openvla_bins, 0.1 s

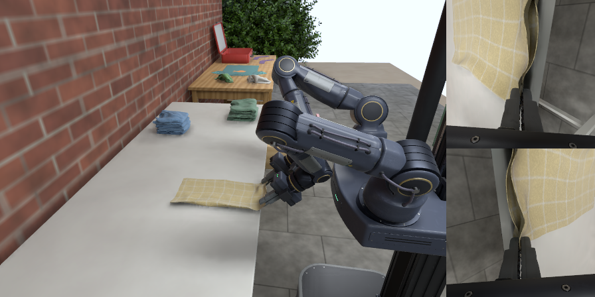R 164 129 1125, -67 60 43, -73 -66 -21, 2. L 142 187 1010, -71 55 44, 68 69 24, 2. Base. Camera 1457, -3 -89 -46

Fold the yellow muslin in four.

127 127 127 126 132 119 0 128 128 128 128 128 128 0 128 128 128
